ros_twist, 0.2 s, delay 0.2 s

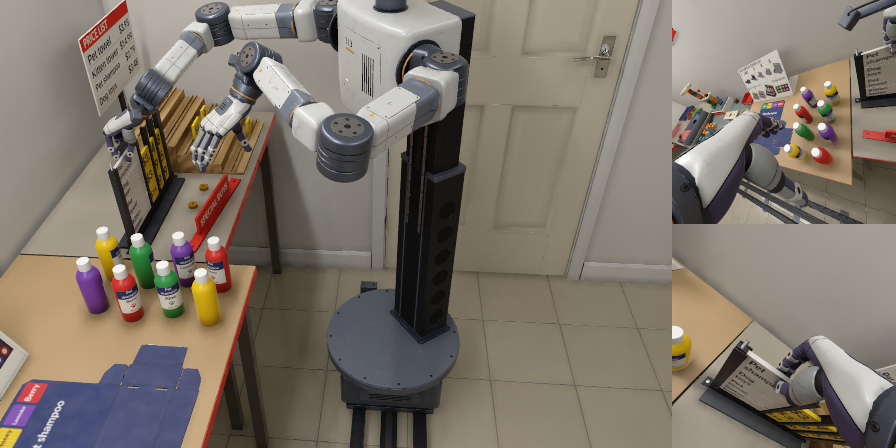R 658 -324 1022, 5 -2 -100, 82 -56 5, 2, tips 15 37 124, 23 55 125, 7 54 125, -10 40 60, -20 38 55. L 502 13 1148, 0 0 -100, -100 0 0, 96, tips 15 12 123, 21 -106 124, 4 -106 125, -13 -107 122, -28 -104 102. Base. Camera 884 1160 1855, -40 -69 -61, -86 52 -2

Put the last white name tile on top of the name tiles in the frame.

right_twist: {linear: {x: 0.000, y: 0.000, z: 0.000}, angular: {x: 0.00, y: 0.00, z: 0.00}}
right_gripper: {position: 0.007}
right_thumb: {thumb_x: -0.004, thumb_y: -0.048, thumb_z: 0.011}
right_index: {index_x: 0.003, index_y: 0.032, index_z: 0.006}
right_middle: {middle_x: 0.001, middle_y: 0.032, middle_z: 0.006}
right_ring: {ring_x: 0.000, ring_y: 0.000, ring_z: 0.000}
right_little: {little_x: 0.007, little_y: -0.003, little_z: 0.000}
left_twist: {linear: {x: 0.000, y: 0.000, z: 0.000}, angular: {x: 0.00, y: 0.00, z: 0.00}}
left_gripper: {position: 0.096}
left_thumb: {thumb_x: 0.000, thumb_y: 0.000, thumb_z: 0.000}
left_index: {index_x: 0.000, index_y: 0.000, index_z: 0.000}
left_middle: {middle_x: 0.000, middle_y: 0.000, middle_z: 0.000}
left_ring: {ring_x: 0.000, ring_y: 0.000, ring_z: 0.000}
left_little: {little_x: 0.000, little_y: 0.000, little_z: 0.000}
cmd_vel: {linear: {x: 0.000, y: 0.000}, angular: {z: 0.00}}
